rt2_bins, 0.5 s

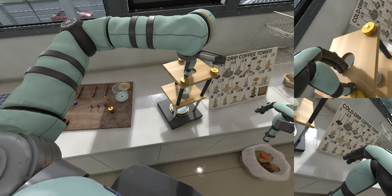R 399 -226 1053, 0 0 -100, 100 0 0, 81, tips 13 -10 103, 18 89 104, 3 90 105. L 502 30 1101, -1 0 -100, -100 -1 1, 31, tips 13 -22 104, 20 -65 106, 5 -65 105. Base. Head 22 45. Camera 124 30 1383, 58 27 -77, 37 -93 -4

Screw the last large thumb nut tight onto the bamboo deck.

0 128 128 128 128 128 128 0 128 128 128 128 128 128 128 128 128 120 112 134 128 128 128 127 127 134 129 128 128 128 128 127 128 128 128 128 128 128
